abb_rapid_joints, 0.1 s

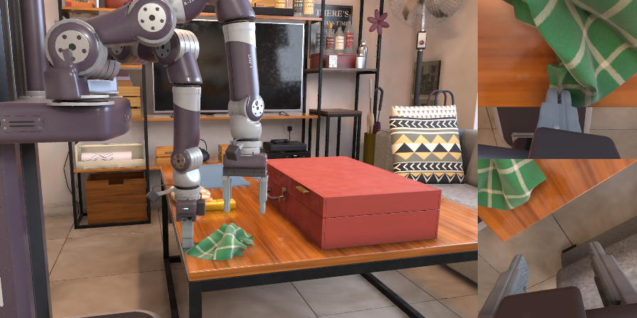R joints 2 68 -23 129 -32 9 -39, 401 -219 149, -3 -8 -100, 93 -36 0, 70. L joints -49 78 5 99 8 -1 30, 285 -71 15, -1 1 -100, -19 -98 -1, 2. Torso joints 621. Base. Camera 184 -1076 423, 23 96 -18, 97 -23 0
T_ROB_R: MoveAbsJ [1.9,68.4,-23.4,129.2,-32.5,8.5,-38.8], vmax, fine, tool0;
T_ROB_R: g_MoveTo 69.8;
T_ROB_L: MoveAbsJ [-49.2,78.0,4.8,98.7,7.9,-0.8,30.4], vmax, fine, tool0;
T_ROB_L: g_MoveTo 2.0;
Set_torso [620.8];
Set_base [0.0,0.0,0.0];

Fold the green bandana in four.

T_ROB_R: MoveAbsJ [1.9,68.4,-23.4,129.2,-32.5,8.5,-38.7], vmax, fine, tool0;
T_ROB_L: MoveAbsJ [-48.7,77.6,2.0,100.1,-4.3,2.5,42.0], vmax, fine, tool0;
T_ROB_L: g_MoveTo 0.9;
Set_base [0.0,-0.2,0.0];
